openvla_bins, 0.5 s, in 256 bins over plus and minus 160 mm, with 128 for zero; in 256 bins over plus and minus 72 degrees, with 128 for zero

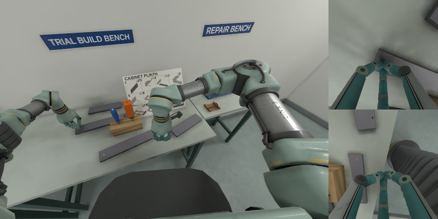R -11 135 529, 0 70 72, 1 72 -70, 0, tips 0 -7 146, 7 4 147, -6 5 147. L -559 112 709, 0 70 72, 24 -70 68, 0, tips 0 6 147, 6 -4 147, -6 -4 147. Base. Camera 622, 0 -70 -71

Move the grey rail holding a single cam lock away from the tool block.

128 128 128 128 128 128 0 128 128 128 128 128 128 128 128 128 129 121 121 128 128 128 1 128 128 128 128 128 128 128 128 128 128 128 128
